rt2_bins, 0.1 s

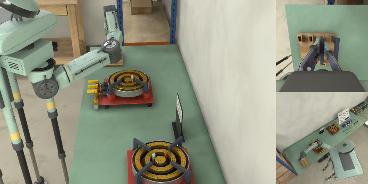R 215 665 103, -13 26 -96, 88 47 1, 10. Base. Camera 1183 -987 1005, -36 75 -56, 90 43 -1

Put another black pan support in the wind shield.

0 128 128 139 128 128 128 255 128 128 128
